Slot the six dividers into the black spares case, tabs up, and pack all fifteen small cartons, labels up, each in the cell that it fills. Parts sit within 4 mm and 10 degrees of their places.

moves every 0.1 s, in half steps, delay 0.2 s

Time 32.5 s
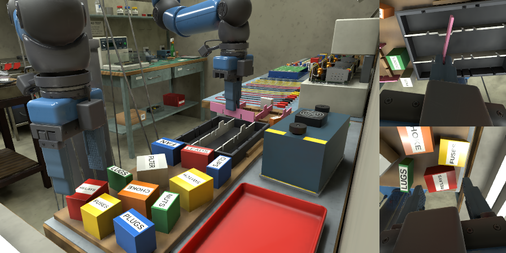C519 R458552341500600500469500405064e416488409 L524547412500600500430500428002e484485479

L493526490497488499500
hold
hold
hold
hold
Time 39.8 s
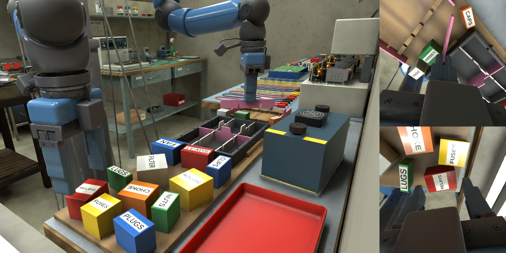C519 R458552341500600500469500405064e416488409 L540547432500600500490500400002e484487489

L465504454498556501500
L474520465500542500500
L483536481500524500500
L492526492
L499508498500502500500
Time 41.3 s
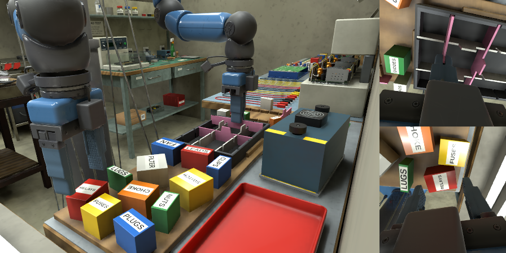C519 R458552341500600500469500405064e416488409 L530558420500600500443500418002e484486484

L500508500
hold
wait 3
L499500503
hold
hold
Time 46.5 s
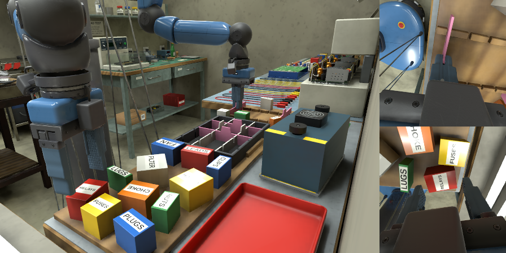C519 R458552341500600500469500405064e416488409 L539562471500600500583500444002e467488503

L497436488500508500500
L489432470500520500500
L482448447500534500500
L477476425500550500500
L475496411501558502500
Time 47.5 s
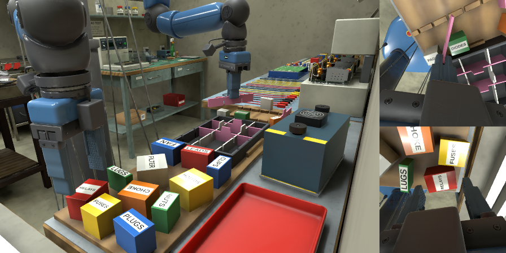C519 R458552341500600500469500405064e416488409 L529547440500600500525500403002e475488498

L472500408498560501500
L473500407500560500500
L473502407500560500500
L472502410498560501500
L477512425498550501500
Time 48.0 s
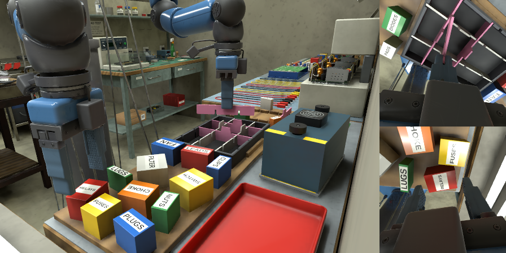C519 R458552341500600500469500405064e416488409 L523547416500600500473501404002e481487487

L484530452500530500500
L493530479500514500500
L498514494
hold
hold
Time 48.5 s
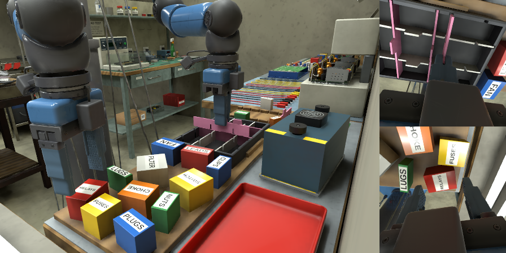C519 R458552341500600500469500405064e416488409 L518552402500600500443500418002e485483474

L501500502
hold
hold
L502500499
hold
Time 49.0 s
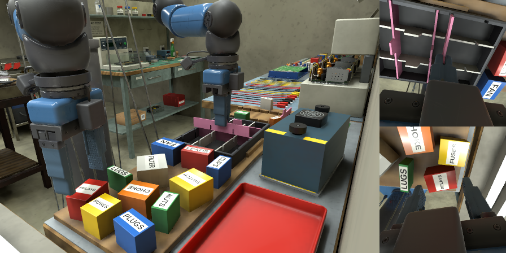C519 R458552341500600500469500405064e416488409 L518552402500600500443500418002e485484474

hold
hold
L498506501
L498512501
L500514500
L500516500
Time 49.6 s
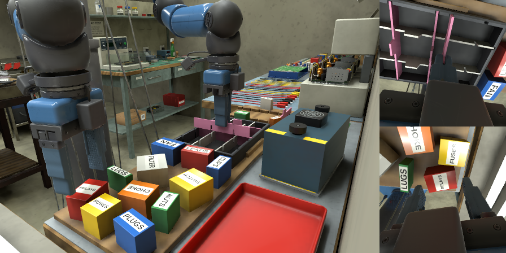C519 R458552341500600500469500405064e416488409 L518553402500600500443500418002e485483474

L500522500
L500524500
L500522500
L500516500
L500508500
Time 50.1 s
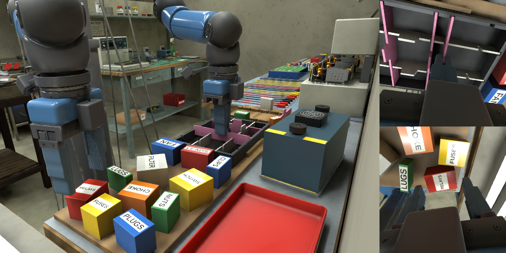C519 R458552341500600500469500405064e416488409 L518559402500600500443500418002e485483473

hold
hold
L500500500500500500510
L500500500500500500508
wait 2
L500500500
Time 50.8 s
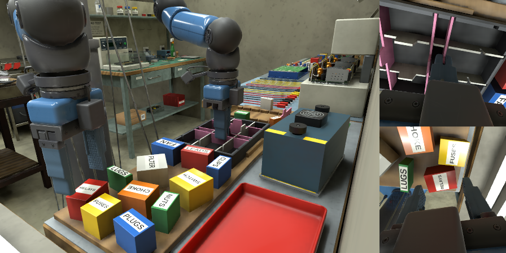C519 R458552341500600500469500405064e416488409 L518561402500600500443500418005e486483472

hold
L500482500
L500452500
L512440512500512500512
L535450531500532500500
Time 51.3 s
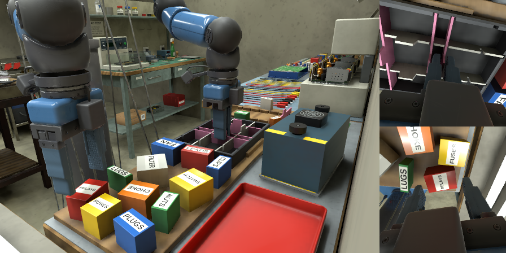C519 R458552341500600500469500405064e416488409 L518559402500600500443500418010e486483473

L555468548500548500500
L568488558500558500500
L574502562503562501500
L574506562502564499500
L574506562500564500500
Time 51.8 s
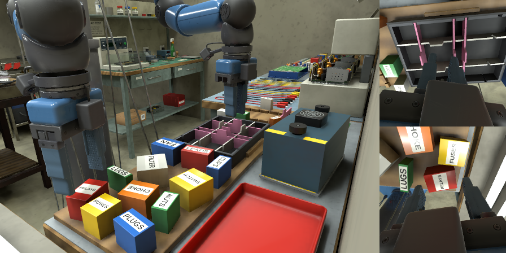C519 R458552341500600500469500405064e416488409 L531549413500600500416500445022e487485480

L574506562500564500500
L574504562501564497500
L574504562501564497500
L574504562502566499500
L574504562502566499500
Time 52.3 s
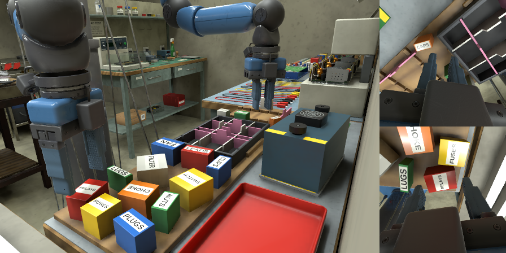C519 R458552341500600500469500405064e416488409 L550550428500600500400500497022e492484483

L567504556500558500500
L555504546500548500500
L537500530501534497500
L514500513
hold
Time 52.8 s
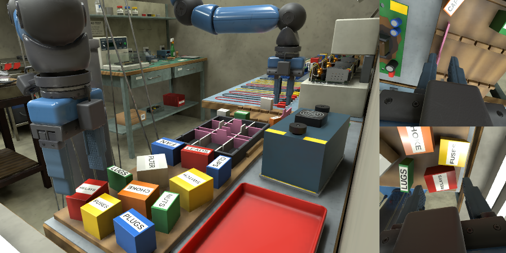C519 R458552341500600500469500405064e416488409 L570551445499600500415499553022e501482484

L500498500500500500500
L500498500
hold
L500510500
L499530498
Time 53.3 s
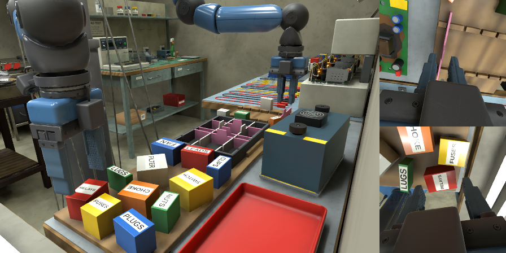C519 R458552341500600500469500405064e416488409 L571551446500600500417500557022e502482484

L497542499
L498540501
L500530500
L500518500
L500508500500500500478
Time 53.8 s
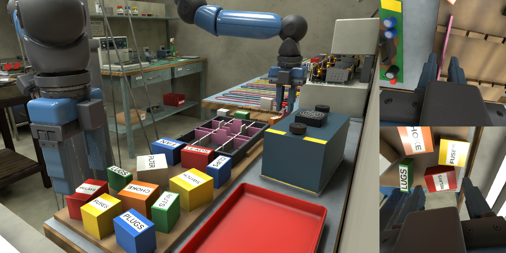C519 R458552341500600500469500405064e416488409 L570559446500600500417500556022e503481483

L500502500
hold
hold
hold
hold
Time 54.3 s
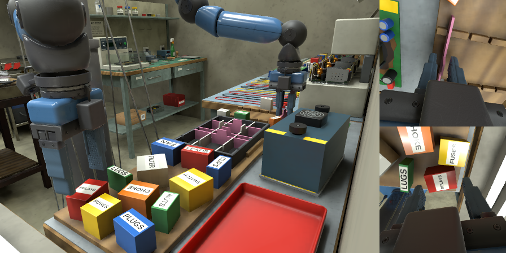C519 R458552341500600500469500405064e416488409 L571562446500600500417500556014e504481483

L500482500
L500452500
L490432491500492500500
L469432474500478500500
L448450455500464500500
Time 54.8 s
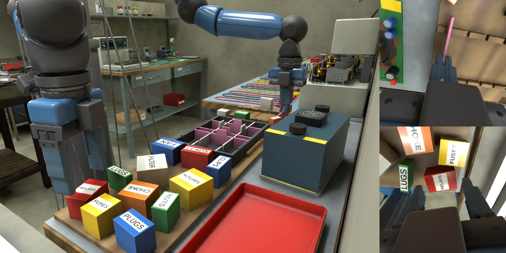C519 R458552341500600500469500405064e416488409 L571555445500600500417500556002e501482484

L430478438501450502500
L422496429501442502500
L421502427498440501500
L421502427498440501500
L419502428498442501500
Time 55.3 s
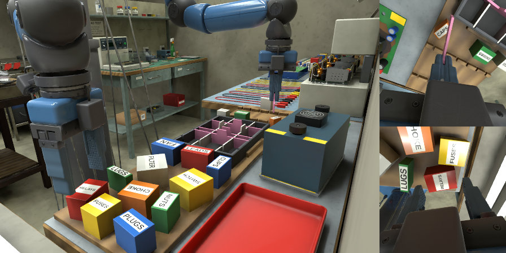C519 R458552341500600500469500405064e416488409 L554546430500600501401500516002e493484482

L419500428498442501500
L421500427498440501500
L421500427501440502500
L422500429501440502500
L423500426498440501500
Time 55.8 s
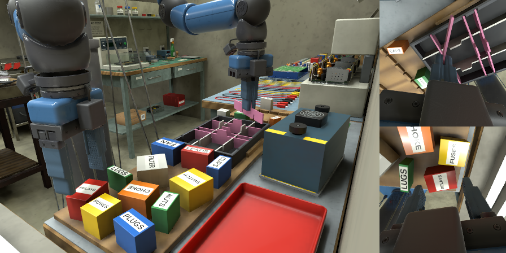C519 R458552341500600500469500405064e416488409 L534547412500600500406500466002e488484478

L421502427498440501500
L434512441498450501500
L458530462498466501500
L479532481498482501500
L493516494
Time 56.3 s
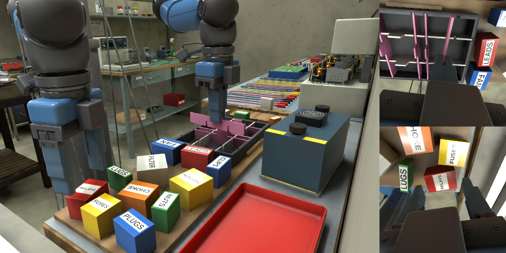C519 R458552341500600500469500405064e416488409 L513548393500600500437500423002e485481468

hold
L501500502500500500500
hold
R501512502 L500502500
R503532503500498500500 L500506500
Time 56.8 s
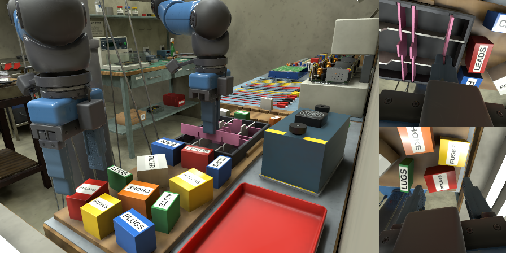C519 R458552341500600500469500405064e416488409 L511553391500600500443500418002e485480465

R503536503 L500512500
R503522503 L500516500
R501508502 L500520500
L500524500
L500524500
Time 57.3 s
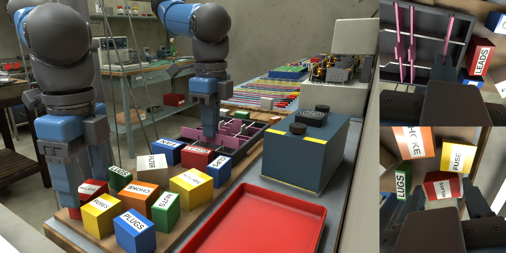C519 R459558342500600500470500405064e416488409 L510556391500600500443500418002e485480465

R500500500 L500518500
L500512500
hold
hold
L501500502500498500500
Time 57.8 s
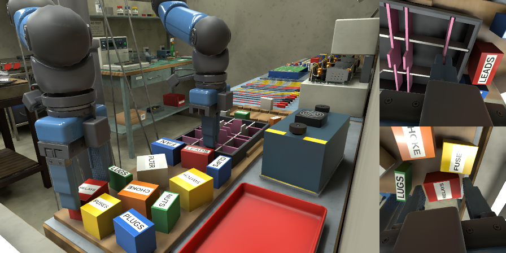C519 R459558342500600500470500405064e416488409 L510561391500600500443500418002e486479463

R500500500500500500488
hold
hold
hold
hold
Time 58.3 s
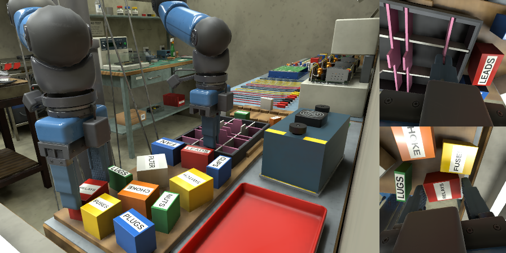C519 R459558342500600500470500405055e416488409 L511561391500600500444500417002e486479463

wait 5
R501498502
hold
hold
hold
L500500500500500500510
L500500500500500500508
hold
hold
hold
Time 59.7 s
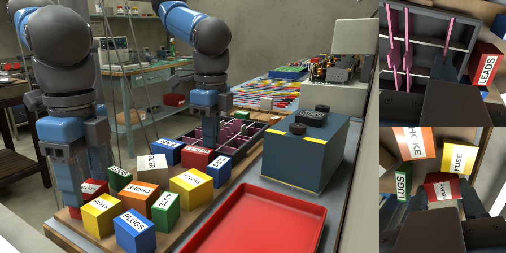C519 R459558342500600500470500405054e416488409 L511561391500600500444500417007e486479463

hold
R500482500 L500482500
R500454500 L500454500
R507436510500496500500 L508442514500492500536
R523434527500488500500 L522446541500480500500
